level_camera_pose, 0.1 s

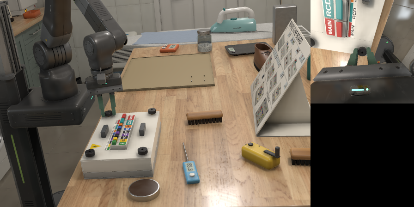R -205 523 1232, 0 100 0, -98 0 -19, 24. Base. Camera 1460, -4 38 92, 100 10 0
R449631558500600500402500481024 B500500500

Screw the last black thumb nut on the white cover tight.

R449631558500600500404500527019
